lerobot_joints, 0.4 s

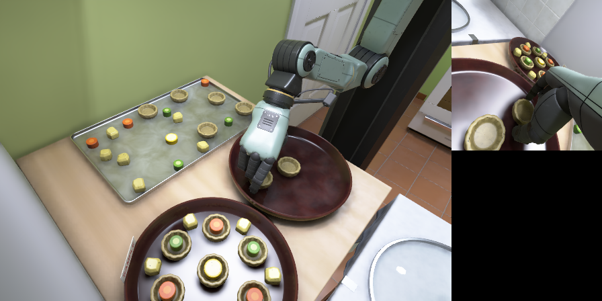R joints 11 6 108 17 -79 -25, 601 -20 30, 3 1 -100, 96 28 4, 41, tips 19 14 149, 19 97 150, 8 52 86, -13 49 77. Torso joints 616. Base. Camera 969 167 511, -54 -44 -71, -68 73 7
{"j1.pos": 10.7, "j2.pos": 6.1, "j3.pos": 108.1, "j4.pos": 17.1, "j5.pos": -78.8, "j6.pos": -24.9, "grip.pos": 36, "thumb_x.pos": 19.4, "thumb_y.pos": 14.3, "thumb_z.pos": 148.8, "index_x.pos": 19.4, "index_y.pos": 97.1, "index_z.pos": 149.8, "middle_x.pos": 8.4, "middle_y.pos": 52.1, "middle_z.pos": 86.3, "ring_x.pos": -13.1, "ring_y.pos": 48.5, "ring_z.pos": 76.8, "t1.pos": 616.4, "forward.pos": 0.0, "left.pos": 0.0, "turn_left.pos": 0.0}

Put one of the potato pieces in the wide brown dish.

{"j1.pos": 11.7, "j2.pos": 10.1, "j3.pos": 109.6, "j4.pos": 16.1, "j5.pos": -83.7, "j6.pos": -22.2, "grip.pos": 36, "thumb_x.pos": 19.4, "thumb_y.pos": 14.9, "thumb_z.pos": 148.8, "index_x.pos": 19.4, "index_y.pos": 97.1, "index_z.pos": 149.8, "middle_x.pos": 8.4, "middle_y.pos": 52.2, "middle_z.pos": 89.0, "ring_x.pos": -13.1, "ring_y.pos": 48.5, "ring_z.pos": 79.5, "t1.pos": 616.4, "forward.pos": 0.0, "left.pos": 0.0, "turn_left.pos": 0.0}
